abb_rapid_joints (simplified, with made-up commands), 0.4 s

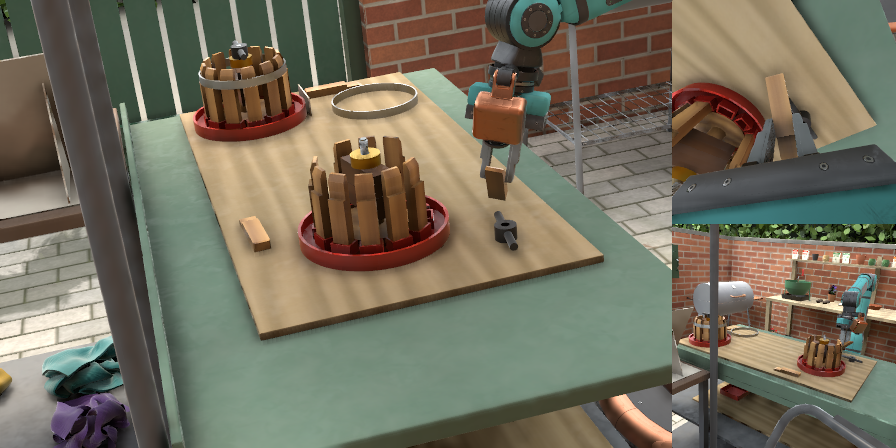R joints -23 -21 122 3 64 -55, 453 177 93, 22 15 -96, -95 24 -18, 25. Base. Camera 521 1639 711, 11 -90 -42, -99 -6 -12
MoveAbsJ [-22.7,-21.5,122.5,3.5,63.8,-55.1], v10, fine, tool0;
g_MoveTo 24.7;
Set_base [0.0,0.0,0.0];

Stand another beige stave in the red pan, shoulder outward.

MoveAbsJ [-9.7,-25.5,127.5,28.5,42.5,-55.0], v300, fine, tool0;
g_MoveTo 0.0;
Set_base [0.0,-0.1,0.0];
